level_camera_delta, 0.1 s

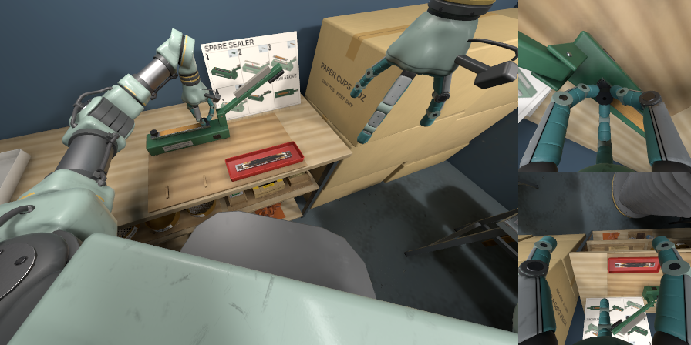R 239 215 283, 0 100 0, -98 0 21, 142, tips 0 -82 147, 71 41 147, -71 41 147. L -218 444 553, 0 100 0, 8 0 -100, 19, tips 0 18 146, 16 -8 147, -15 -9 146. Base. Camera 544, 0 83 56, 100 0 0

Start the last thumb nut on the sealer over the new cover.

R500500500500500500500 L501505500500499500485t500488494i482509491m516509490 B500500500
